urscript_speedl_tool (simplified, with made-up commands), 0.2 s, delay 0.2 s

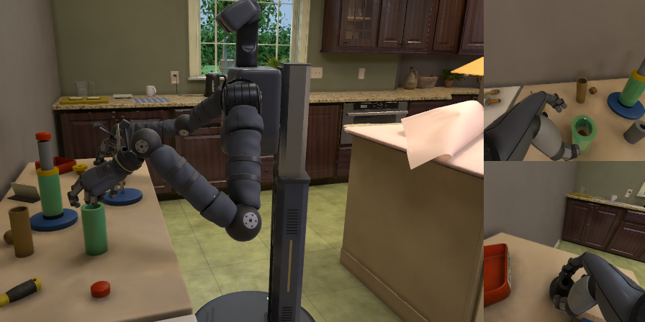R -686 509 1808, -48 87 -7, -30 -9 95, 35, tips 15 21 124, 24 69 124, 6 73 125, -10 40 61, -21 40 55. L -378 372 941, -29 85 44, 84 0 55, 72, tips 15 -3 124, 24 -91 125, 6 -91 125, -10 -40 67, -21 -39 60. Base. Camera 546, 0 27 96, 100 -2 0

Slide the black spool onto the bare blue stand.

right: speedl(in_tool([0.109, -0.026, -0.189, 0.14, 0.02, -0.22]), a=5)
right: rq_move(200)
right: set_thumb([0.000, 0.000, 0.000])
right: set_index([0.000, 0.000, 0.000])
right: set_middle([0.000, 0.000, 0.000])
right: set_ring([0.000, 0.002, -0.006])
right: set_little([0.000, 0.001, -0.005])
left: speedl(in_tool([0.000, 0.000, 0.000, 0.00, 0.00, 0.00]), a=5)
left: rq_move(63)
left: set_thumb([0.000, 0.000, 0.000])
left: set_index([0.000, 0.000, 0.000])
left: set_middle([0.000, 0.000, 0.000])
left: set_ring([0.000, 0.000, 0.000])
left: set_little([0.000, 0.000, 0.000])
set_base([0.000, 0.000, 0.00])
